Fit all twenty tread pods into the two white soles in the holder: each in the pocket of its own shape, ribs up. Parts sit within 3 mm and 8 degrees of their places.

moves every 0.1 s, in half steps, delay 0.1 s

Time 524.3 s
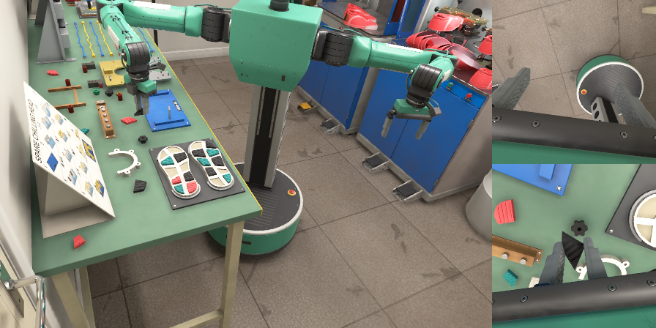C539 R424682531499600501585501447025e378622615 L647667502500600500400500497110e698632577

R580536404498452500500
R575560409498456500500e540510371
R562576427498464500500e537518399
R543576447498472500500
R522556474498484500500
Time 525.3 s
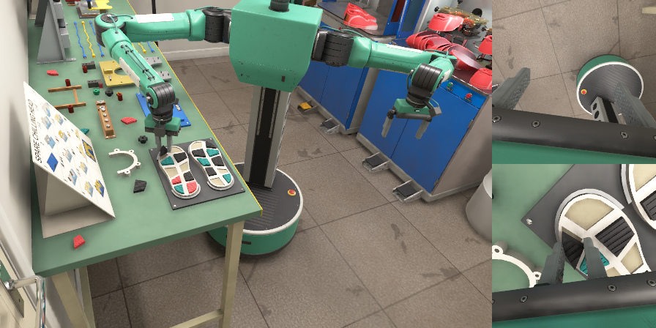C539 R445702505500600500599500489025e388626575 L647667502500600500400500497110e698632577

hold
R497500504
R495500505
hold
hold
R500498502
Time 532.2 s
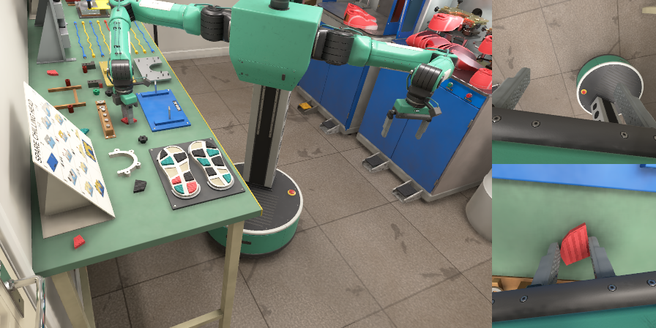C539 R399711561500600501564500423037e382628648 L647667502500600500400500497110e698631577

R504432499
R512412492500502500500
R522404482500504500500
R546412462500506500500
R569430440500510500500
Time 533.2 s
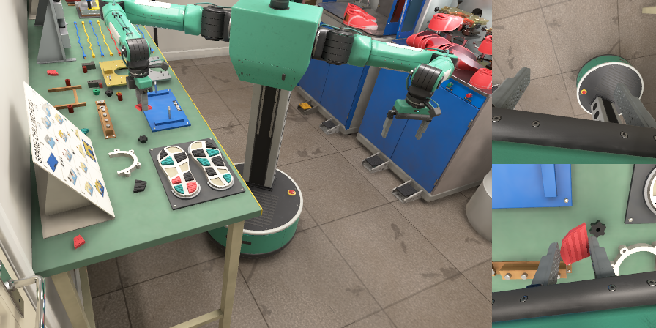C539 R422682539499600501554501416037e378622620 L647667502500600500400500497110e698631577

R593514421498514498500
R589540422498512500500
R582564429500510500500e536510381
R562576447500508500500
R539572467498506500500
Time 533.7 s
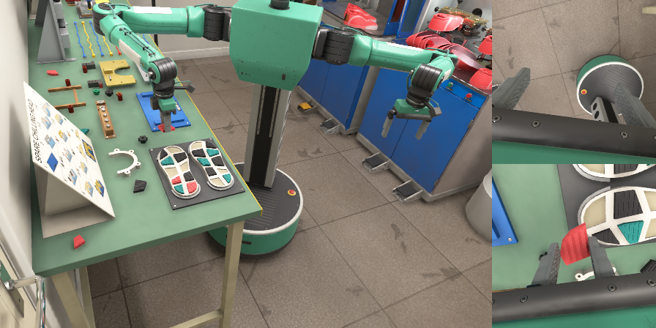C539 R446690518499600501544501410037e384621585 L647667502500600500400500497110e698631577

R517554487
R505528497
R498510502
hold
hold
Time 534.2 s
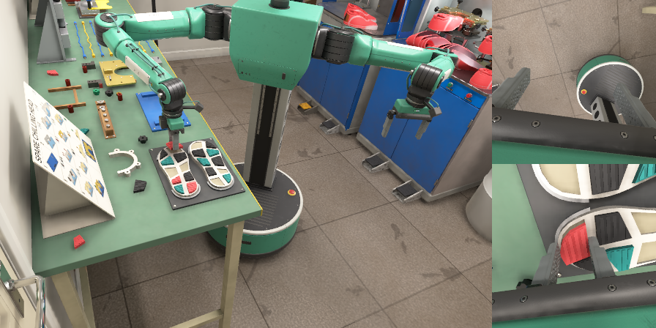C539 R452702513500600500541501409037e388626577 L647667502500600500400500497110e698630577

hold
hold
hold
R497498504
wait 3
R500506502500502500500
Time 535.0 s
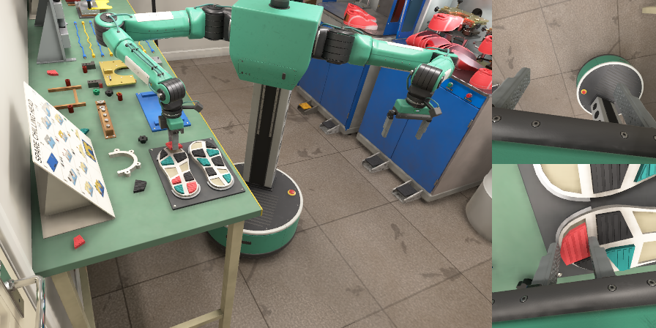C539 R452702513500600501542501409037e388626577 L647667502500600500400500497110e698630577

R500512502500504502500
R500514502
R500512502
R500512502
R500510502
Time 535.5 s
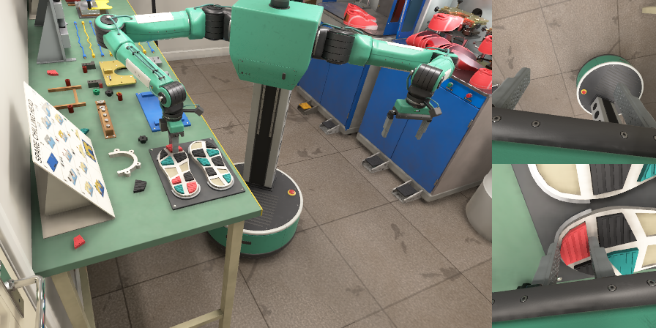C539 R452705513499600501540501408037e388627576 L647667502500600500400500497110e698630577

hold
R499502504
hold
hold
R499500504500500500510
R499500504500500500505
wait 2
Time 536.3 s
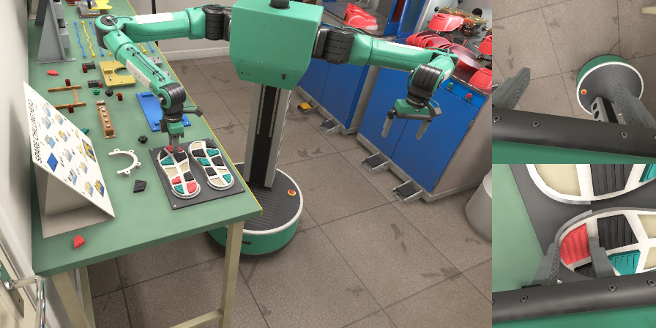C539 R452706513499600500540500408037e388628576 L647667502500600500400500497110e698630577

hold
hold
R498496502
R500488502
R495466503500502500500e497482504
R489436504500508500500e493470515
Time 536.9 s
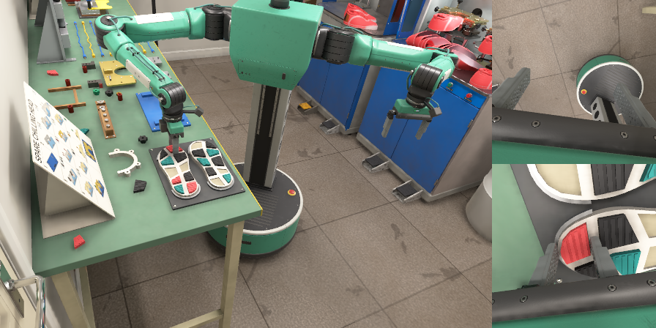C539 R452706513499600500540501408042e388628576 L647667502500600500400500497110e698630577

R474416509498524500500e485464532 Le499502494
R453410519500542500500e480464549
R434422525500560498503
R421452529500572498500
R414476530500576500500
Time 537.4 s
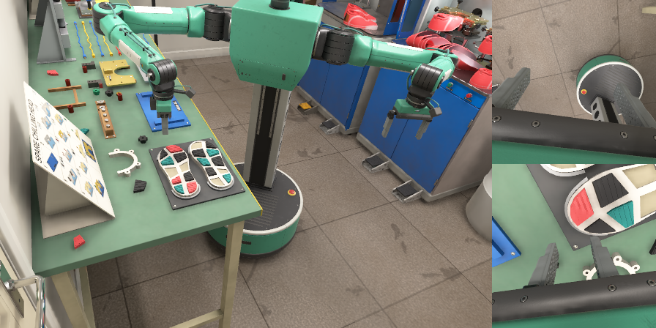C539 R442686517499600500511500401045e384619588 L647667502500600500400500497110e698631577

R412490531500578500500
R414498532500578500500
R414500532500578500500e489504565
R414500532502578500500e492500560
R414498532502578500500
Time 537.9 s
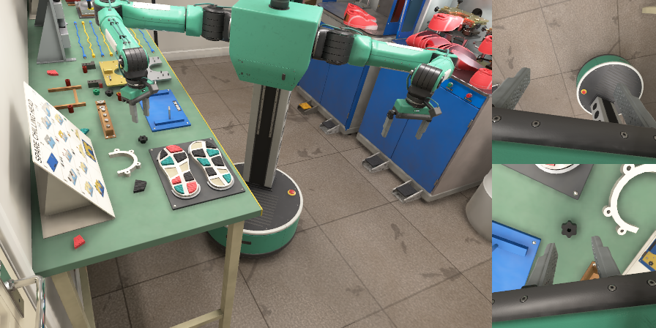C539 R420683525500600500442500418045e379621608 L647667502500600500400500497110e698631577

R414498532500576500500
R414500532500576502500
R414500532500578502500
R414498530500578500500
R414498530500578500500
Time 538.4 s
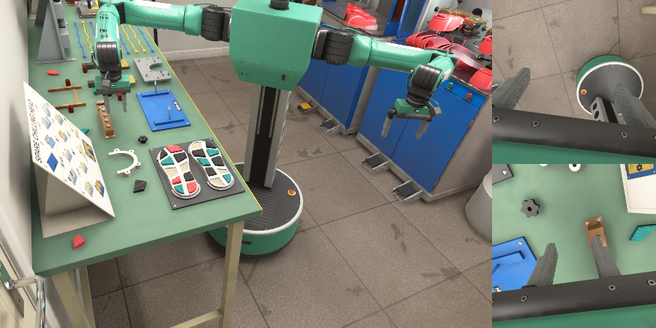C539 R397683533500600500403500477045e378623623 L647667502500600500400500497110e698631577

R414500532500578500500
R416500532500578500500
R416498532502578500500
R414498530502576502500
R414498530500576502500
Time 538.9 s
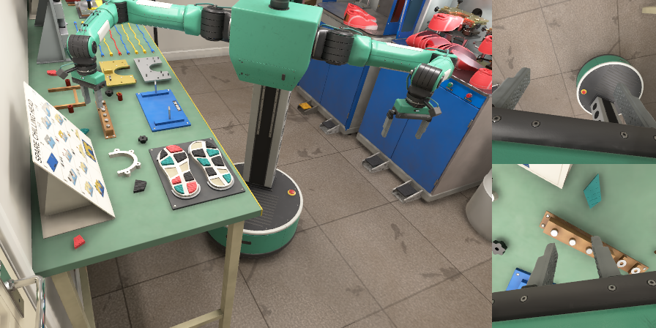C539 R374683541501600501413500549045e379625633 L647667502500600500400500497110e698631577

R416498532500578500500
R416498532500578500500
R416502530500578502500
R416508530500578502500
R416526532500578500500e499496494
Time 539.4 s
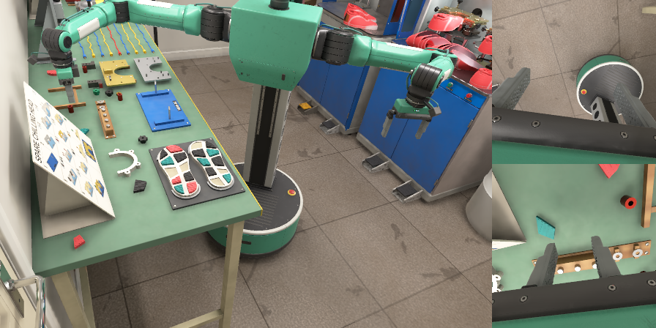C539 R351683549500600501467500594045e379626637 L647667502500600500400500497110e698631577

R416552530500576500500e497498485
R421572529502572502500e496502479
R430582525502564502500e495508473
R447568518500548502500e497506475
R471540511500528502500e497504483
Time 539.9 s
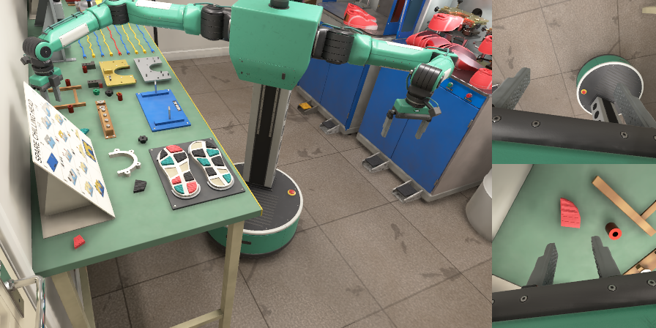C539 R329698556501600501534499594045e379626633 L647667502500600500400500497110e698630577

R488518508500512502500e499502494
Re499500496
hold
hold
hold
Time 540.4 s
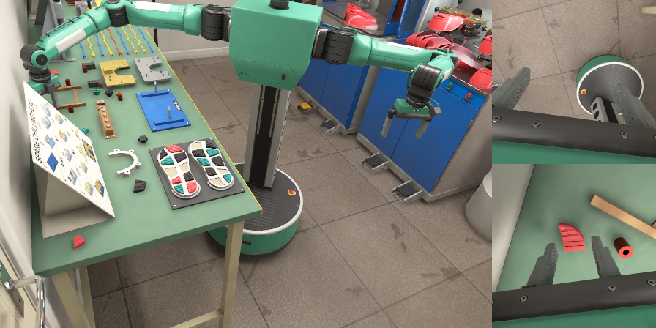C539 R325704558500600501546499589045e378627630 L647667502500600500400500497110e698630577

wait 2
R504496499
R506496499
hold
R502498502
hold
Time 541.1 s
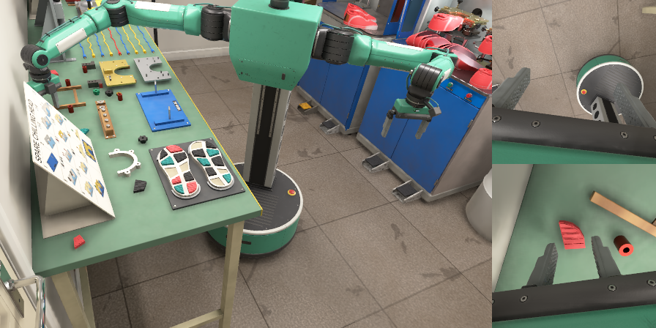C539 R326704558500600501546499589045e378627631 L647667502500600500400500497110e698630577

R502500502
R502510500
R500522500
R500528500500502500500
R502526502
R502518502
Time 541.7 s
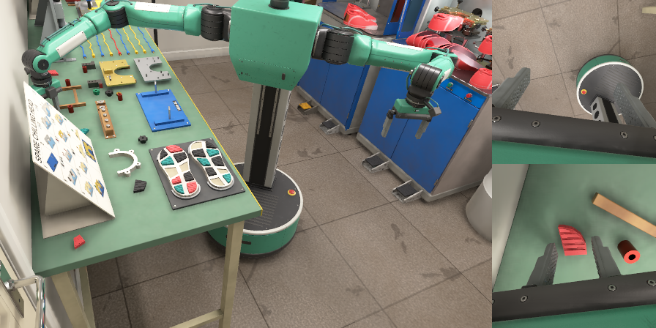C539 R326709557500600501547499588045e378627629 L647667502500600500400500497110e698630577

R502508502
R502502502
hold
R500498502500500500473
hold
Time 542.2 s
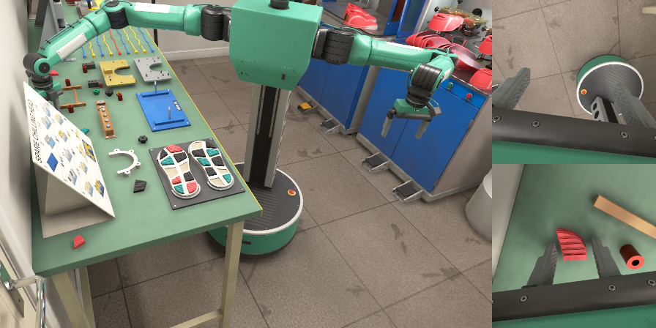C539 R326711558500600501547499588045e378628628 L647667502500600500400500497110e698630577

R502498500
hold
hold
hold
R502490502
R502476500
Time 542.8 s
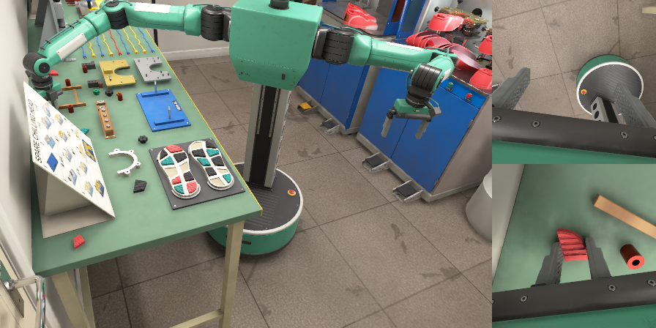C539 R326711557500600501547499588030e378628628 L647667502500600500400500497110e698630577

R511450496500494500500
R526424491500488500500
R556404476500476500500
R583400462500464500500
R604414451500456500500
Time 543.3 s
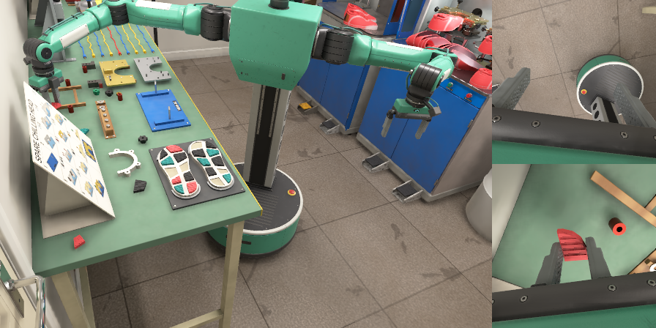C539 R334694553500600501535500594030e379626633 L647667502500600500400500497110e698630577

R615434446500452498500
R617462444500448498500
R620484442500448498500e496488469 Le502500498
R620496442500448498500
R620496442500448498500
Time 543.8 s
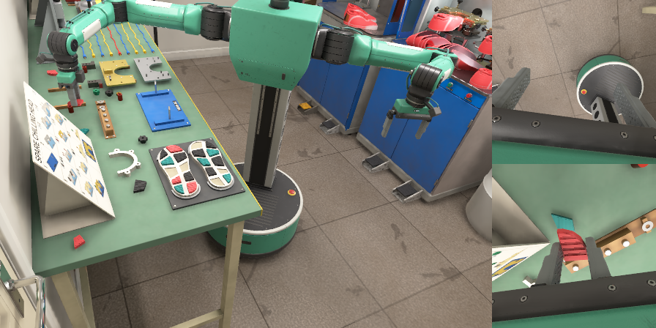C539 R363682538499600501490499600030e378624631 L647667502500600500400500497110e698630577

R619500444500448498500
R619500444500448498500
R619500444500448498500e502488427
R619498444498448500500e507480422
R617498446498448500500e510484418 Le500504498
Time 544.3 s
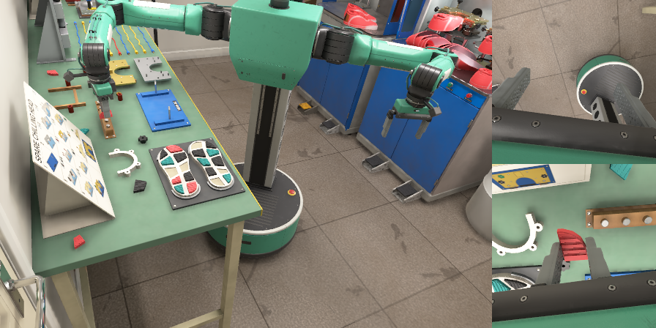C539 R395682523500600501445499583030e378622616 L647667502500600500400500497110e698630577

R615496446500448500500e516490409
R617498444500450498500 Le499492496
R617500446500450498500
R617498446498448498500
R617498446498448500500
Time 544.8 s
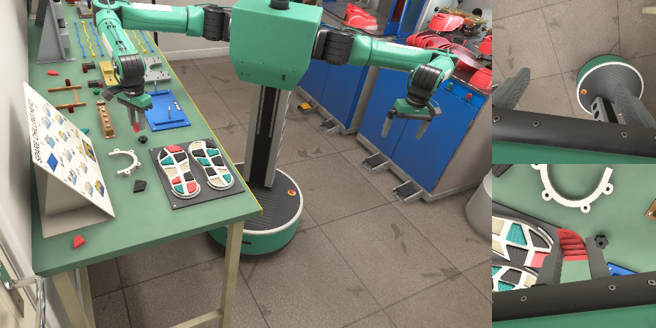C539 R426682507500600501412499548030e382618591 L647667502500600500400500497110e698630577

R617498446498450500500
R615498446500450500500e555494399
R615498446500448498500e563492400
R615498446498448498500
R615502446498450500500
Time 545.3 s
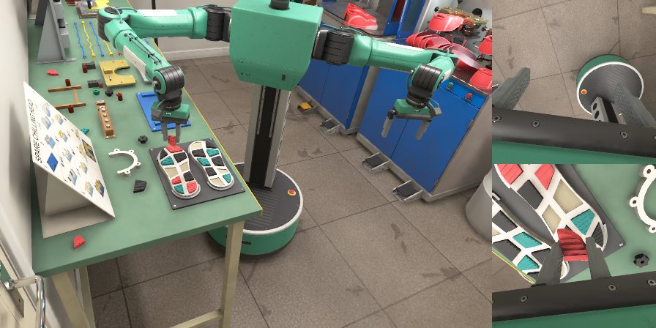C539 R457682492500600501400500502030e396616564 L647667502500600500400500497110e698631577

R615512446498450500500
R613536447498450500500e591520412
R608560450498452500500e591528422
R587576460498460500500
R563578472498470500500
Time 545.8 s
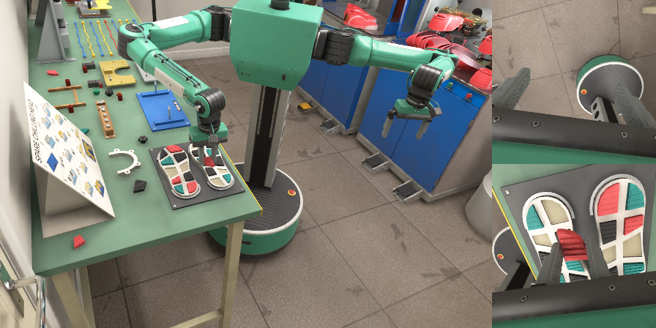C539 R487691477499600501409500457030e418621541 L647667502500600500400500497110e698631577

R532556484498484500500
R509530496
R498512502
hold
R498498502
